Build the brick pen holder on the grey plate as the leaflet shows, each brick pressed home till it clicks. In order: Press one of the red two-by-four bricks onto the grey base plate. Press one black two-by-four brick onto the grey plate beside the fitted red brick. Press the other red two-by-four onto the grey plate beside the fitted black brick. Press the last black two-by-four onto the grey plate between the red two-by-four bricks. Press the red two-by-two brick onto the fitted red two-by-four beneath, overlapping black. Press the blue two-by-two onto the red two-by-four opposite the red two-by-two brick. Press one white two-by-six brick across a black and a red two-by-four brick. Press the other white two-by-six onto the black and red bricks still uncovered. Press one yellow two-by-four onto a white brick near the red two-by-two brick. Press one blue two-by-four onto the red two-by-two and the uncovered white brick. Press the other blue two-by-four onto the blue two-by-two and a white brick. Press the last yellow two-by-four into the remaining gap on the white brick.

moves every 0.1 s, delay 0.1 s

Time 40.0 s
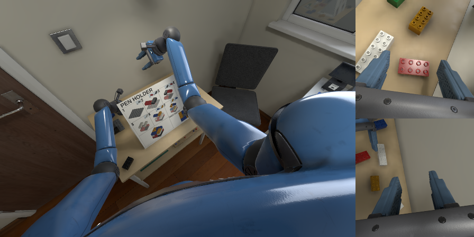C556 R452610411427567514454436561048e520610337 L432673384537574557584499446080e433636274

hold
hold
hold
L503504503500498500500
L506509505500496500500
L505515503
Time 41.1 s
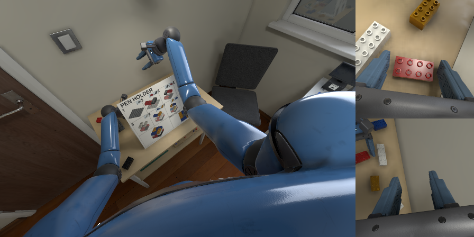C557 R452610411427567514454436561048e520610337 L434681385534573559586500450080e434637273

L500500500500500500460
L500500500500500500460
hold
L500499499500500500460
L500499500500500500460
L500497500500500500490
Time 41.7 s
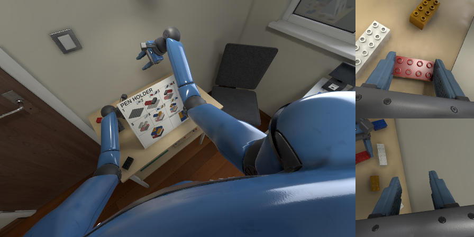C557 R452610411427567514454436561048e520610337 L434681385534573559586500450062e434637273

L500486499500500500490
L497473496501501500490
L487468484501504501500
L477471470500507502500
L469482461499510502500
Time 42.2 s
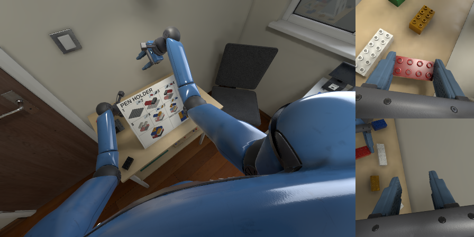C557 R452610411427567514454436561048e520610336 L431672382535573559585501448062e433638271

L465494457498513501500
L465502457498515500500
L469507462498516499500
L481510476500514498500
L492510490501511498500
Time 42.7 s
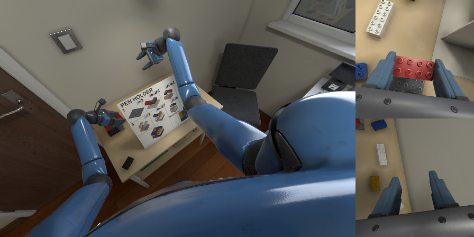C556 R452610411427567514454436561048e520610337 L414669361547575547570501429062e425640264

L498509497
L500507500500502499500
hold
L500501499
L500500499
